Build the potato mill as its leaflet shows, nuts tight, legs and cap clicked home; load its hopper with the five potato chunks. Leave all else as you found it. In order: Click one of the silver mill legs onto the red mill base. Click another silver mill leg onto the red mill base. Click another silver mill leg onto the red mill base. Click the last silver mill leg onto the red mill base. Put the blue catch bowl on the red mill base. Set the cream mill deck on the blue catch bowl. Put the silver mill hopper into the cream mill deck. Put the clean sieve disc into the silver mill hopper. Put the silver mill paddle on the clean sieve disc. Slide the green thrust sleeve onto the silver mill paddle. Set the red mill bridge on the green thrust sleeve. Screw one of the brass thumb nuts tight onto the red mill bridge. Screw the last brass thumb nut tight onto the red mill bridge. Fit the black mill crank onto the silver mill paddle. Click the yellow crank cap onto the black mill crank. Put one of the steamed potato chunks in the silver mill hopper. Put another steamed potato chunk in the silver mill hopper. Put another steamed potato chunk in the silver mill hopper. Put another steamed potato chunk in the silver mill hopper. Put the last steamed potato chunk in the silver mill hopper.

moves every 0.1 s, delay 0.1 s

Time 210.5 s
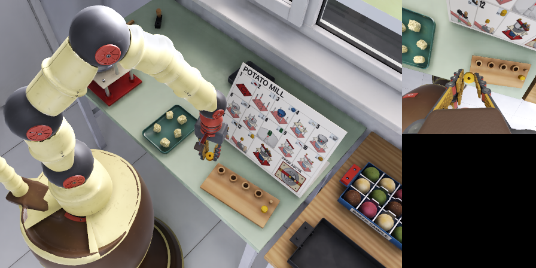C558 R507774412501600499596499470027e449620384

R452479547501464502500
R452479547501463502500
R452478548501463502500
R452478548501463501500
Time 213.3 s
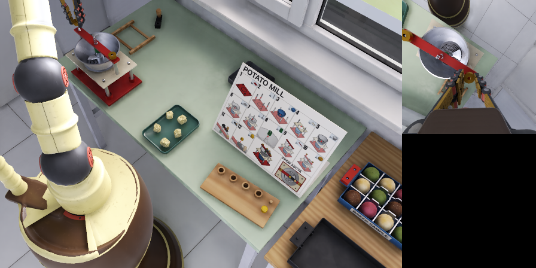C558 R384746538501600499401501515027e402638442

hold
hold
hold
hold
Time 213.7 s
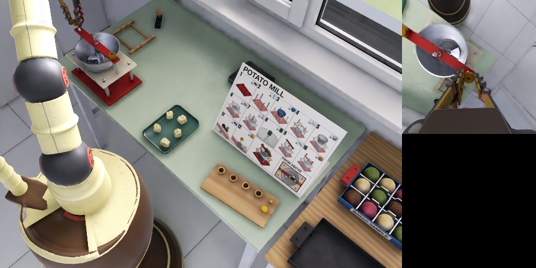C558 R384746538500600501401500514027e402638442

hold
R502498498
hold
hold
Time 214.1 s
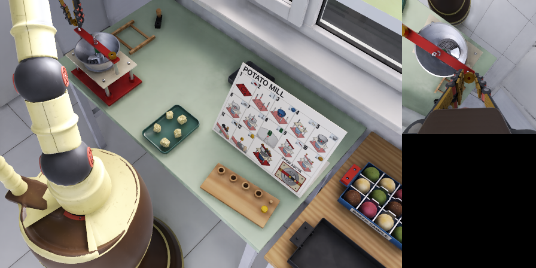C558 R384746539500600500401500514027e402638442

R501498499
hold
hold
R501502497
R501506496
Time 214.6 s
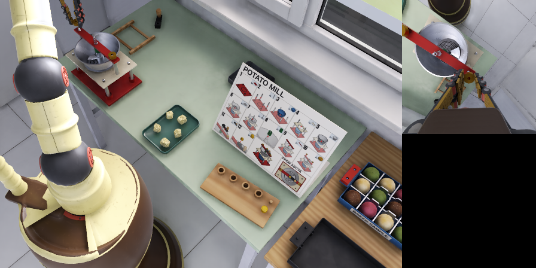C558 R384747539500600500401500514027e402638442

R501506497
hold
hold
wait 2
R501498498
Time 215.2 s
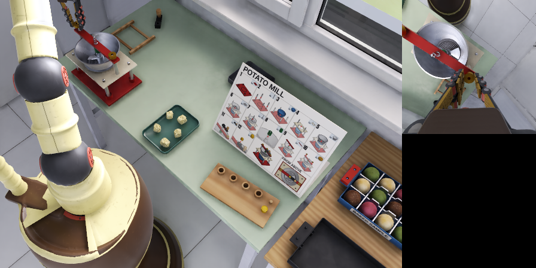C558 R385749538500600501401500514027e402638442

hold
R501497498
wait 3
R500499498
R500500498
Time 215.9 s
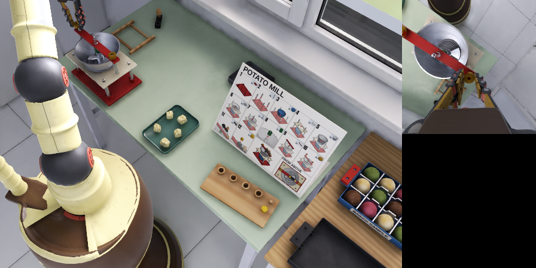C558 R385749538500600500401500514027e402638442

R501502498
R501502498
R501502498499503500500
R500501498499518500500
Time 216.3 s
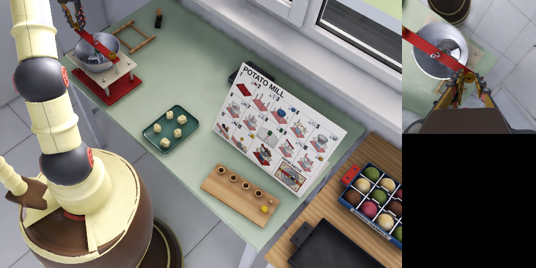C558 R385750538500600501401500514027e402639442

R500501498500534500500
R500499498500544500500
R500498499500545500500
R500499499500546500500
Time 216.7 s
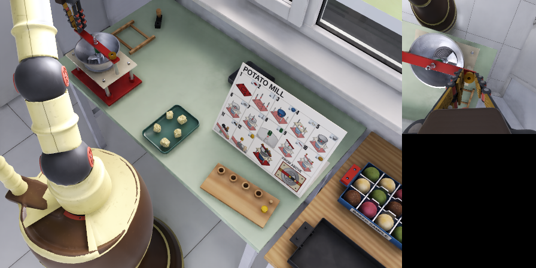C558 R384751538500600500418500557027e402639442

R501501499500546500500
R501501499500546500500
R501501499500545500500
R501501499500545500500
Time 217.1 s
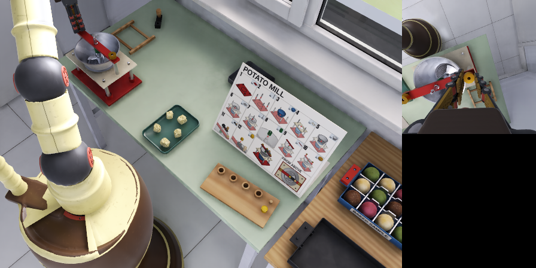C558 R384752538500600500468500595027e402639443

R501500499499546500500
R501501499499546500500
R501501499499543499500
R501501498499528500500
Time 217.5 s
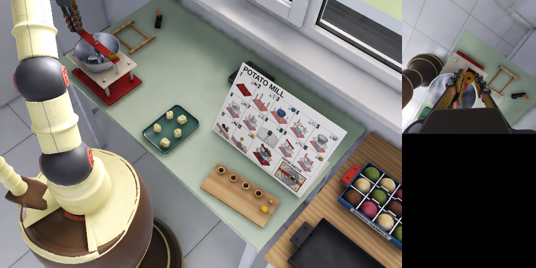C558 R384752538500600500531500595027e402640443

R501501498499512500500
hold
hold
R502501498500523500500
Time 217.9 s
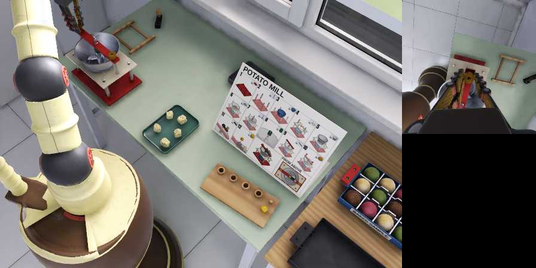C558 R384752539500600500547500588027e402640443

R502501498499546500500
R502501498499559500500
R502501498499560500500
R502501498499560500500
